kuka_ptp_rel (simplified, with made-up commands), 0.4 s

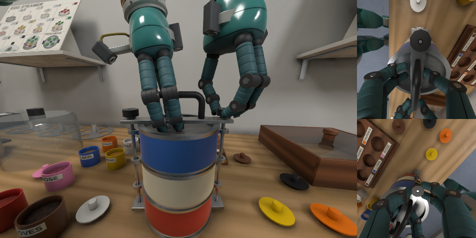R joints 99 40 -65 100 99 -99 -137, 407 -31 199, 0 -1 -100, -77 -64 1, 14, tips 0 -15 145, 12 16 145, -12 16 146. L joints 92 53 -63 113 -80 85 91, 388 56 180, 0 -20 -98, 98 17 -3, 29, tips 0 21 144, 12 -26 145, -12 -24 146. Torso joints 483. Base. Head 9 14. Camera 199 14 229, 96 14 -25, 15 -99 0

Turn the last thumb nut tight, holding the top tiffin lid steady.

R: PTP_REL {A1 0.29, A2 0.36, A3 -0.55, A4 0.07, A5 0.12, A6 0.53, A7 20.18}
R: GRIP(0.0)
R: SET_thumb({thumb_x 0.0, thumb_y 6.9, thumb_z -4.3})
R: SET_index({index_x 0.0, index_y -5.6, index_z -2.6})
R: SET_middle({middle_x 0.0, middle_y -5.1, middle_z -2.7})
L: GRIP(33.3)
